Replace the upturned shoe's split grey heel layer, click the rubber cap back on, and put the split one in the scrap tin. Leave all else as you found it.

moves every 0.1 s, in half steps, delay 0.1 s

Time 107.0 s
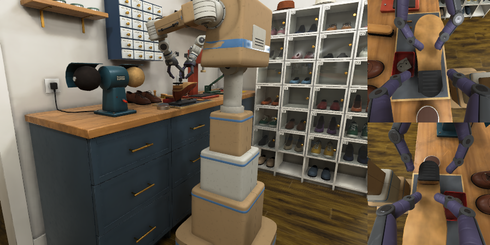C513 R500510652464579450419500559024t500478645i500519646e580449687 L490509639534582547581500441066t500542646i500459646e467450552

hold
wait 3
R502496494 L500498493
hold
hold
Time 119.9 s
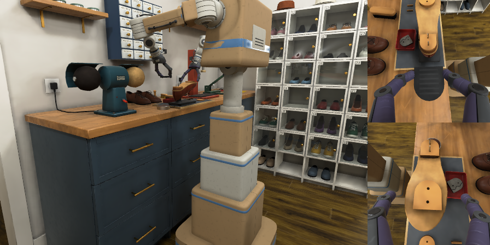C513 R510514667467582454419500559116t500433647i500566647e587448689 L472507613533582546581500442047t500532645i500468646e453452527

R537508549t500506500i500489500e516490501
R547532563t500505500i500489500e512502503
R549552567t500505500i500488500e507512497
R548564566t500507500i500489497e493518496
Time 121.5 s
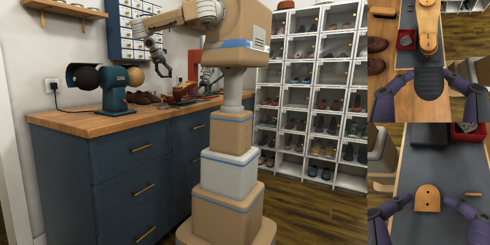C513 R531548698466582454419500559053t500463640i500533637e578461684 L472507613533582547581500442047t500532645i500468646e453452527

R502504494t500500498
R502512494t500500499
R502520494 Lt500470490i500544479
R502524494t500500499
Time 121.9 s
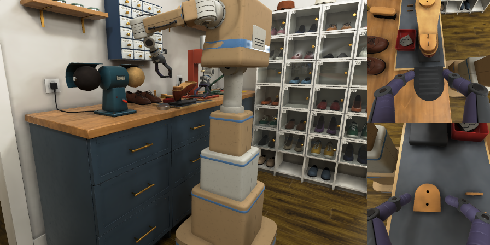C513 R531550698466582454419500559058t500462638i500537638e577462683 L472507613533582547581500442047t500532645i500468646e453452527

R502518494
R502510494
hold
hold
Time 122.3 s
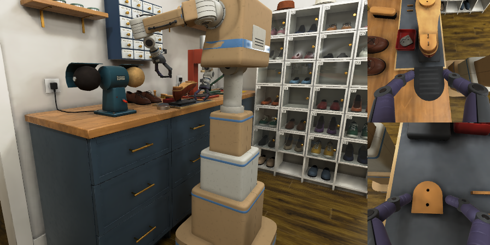C513 R531554698466582453419500559058t500462637i500537638e574466681 L472507613533582547581500442047t500532645i500469646e453452527

hold
Rt500504496i500496493
Rt500505494
Ri500496494
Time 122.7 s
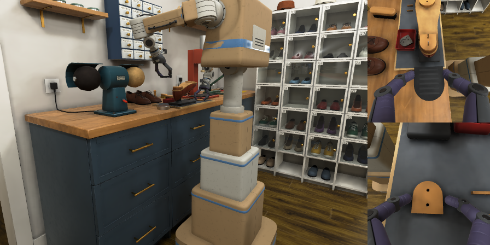C513 R531555698466582454419500559054t500464635i500534635e574466680 L472507613533582547581500442047t500532645i500469646e453452527

Ri500496498
Rt500501498i500495499
Rt500502499
Rt500501503i500497499
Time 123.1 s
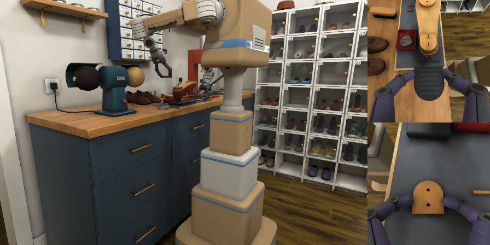C513 R531555698466582454419500559047t500467630i500530631e574466680 L472507613533582547581500442047t500532645i500469646e453452527

R503496492t500501504i500496498
Rt500502502i500494498
Rt500504498
Rt500505497i500493498
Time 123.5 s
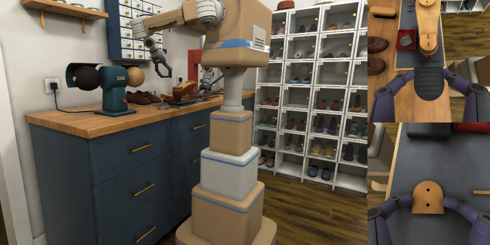C513 R531555698466582454419500559046t500467633i500530631e574466681 L472507613533582547581500442047t500532645i500469646e453452527

Ri500492498
Rt500505498
R502494494t500506497i500491497
R503486495t500507497i500490497
R502472494i500489496
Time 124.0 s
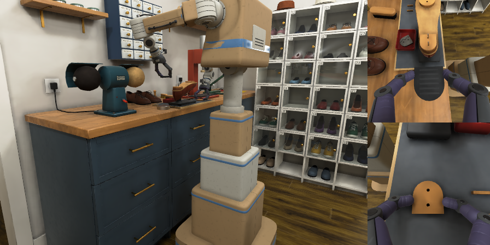C513 R531555698466582454419500559046t500467632i500530631e574466681 L472507613533582547581500442047t500532645i500469646e453452527

R500452493
R499432490t500508497i500487496
R497412483
R495396479t500510497i500485495e550442526
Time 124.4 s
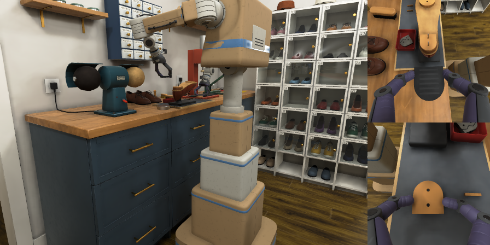C513 R531546698466582454419499559046t500467631i500530631e579460685 L472507613533582546581500442047t500532645i500469646e453452527

R494388477e542442523
R494390477t500511496i500483494e530440513
R491390477e521434509
R487396469e513440506
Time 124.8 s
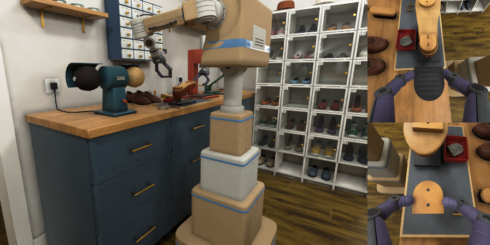C513 R529524695466582455419499559046t500467632i500530631e591447690 L472507613533582546581500442047t500532645i500469646e453452527

R475410454e504452501
R462434438e492470497
R449464422
R442488411
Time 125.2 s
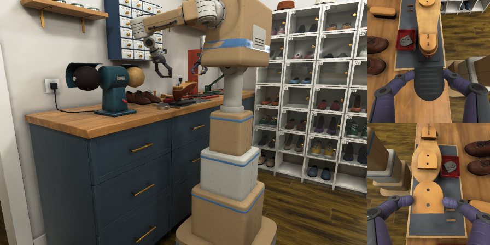C513 R523505686466582454419499559046t500467632i500530631e595436691 L472507613533582547581500442047t500532645i500469646e453452527

R440500409
R439504408
R439504408
R440504409
